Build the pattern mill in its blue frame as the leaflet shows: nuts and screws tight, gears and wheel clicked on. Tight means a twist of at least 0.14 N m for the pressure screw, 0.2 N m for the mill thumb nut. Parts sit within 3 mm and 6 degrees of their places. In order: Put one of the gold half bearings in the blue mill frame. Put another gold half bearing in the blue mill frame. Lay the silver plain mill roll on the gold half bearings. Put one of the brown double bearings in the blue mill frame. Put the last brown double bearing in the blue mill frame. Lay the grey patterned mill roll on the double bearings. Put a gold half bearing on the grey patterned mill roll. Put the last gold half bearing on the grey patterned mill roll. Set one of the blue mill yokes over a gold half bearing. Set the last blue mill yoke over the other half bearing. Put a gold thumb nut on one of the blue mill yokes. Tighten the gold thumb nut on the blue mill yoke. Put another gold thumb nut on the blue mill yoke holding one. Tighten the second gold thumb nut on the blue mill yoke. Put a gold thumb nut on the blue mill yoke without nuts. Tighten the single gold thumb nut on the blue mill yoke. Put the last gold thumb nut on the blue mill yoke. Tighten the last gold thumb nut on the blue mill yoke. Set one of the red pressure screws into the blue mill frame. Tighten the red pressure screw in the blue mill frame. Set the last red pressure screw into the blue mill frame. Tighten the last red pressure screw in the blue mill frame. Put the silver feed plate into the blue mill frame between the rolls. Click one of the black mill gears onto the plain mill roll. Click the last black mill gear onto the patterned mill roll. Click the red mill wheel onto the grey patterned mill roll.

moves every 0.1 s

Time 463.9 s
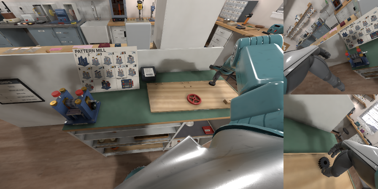C547 R642618391500600500564500577046t515516624i524577625m506577625e589533323 L406514275500600500550500413096t515512623i521394624m504394625e379512214 E470548

Rt500512500i500488500m500488500
Rt500510500i500489500m500488500
Rt500509500i500490500m500493500
Rt500508500i500496500m500495500
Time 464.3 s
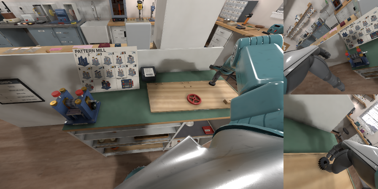C547 R642618391500600500564500577019t515529624i524563625m506564625e589533323 L406514275500600500550500413096t515512623i521394624m504394625e379512214 E470548

Rt500502500i499496500m500496500
Rt500502500
Rt500502499m500498499
Rt501511497i499495499m500495498
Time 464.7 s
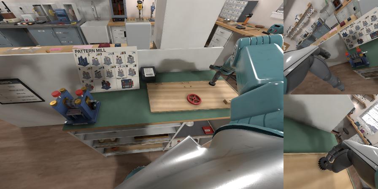C547 R642618391500600500564500577012t516533624i523560625m506560625e589533323 L406514275500600500550500413096t515512623i521394624m504394625e379512214 E470548

Rt499500500i501500500m500499500
Rt500505499i500498499m500497499
Rt499496502i501502501m500503501
Ri500502501
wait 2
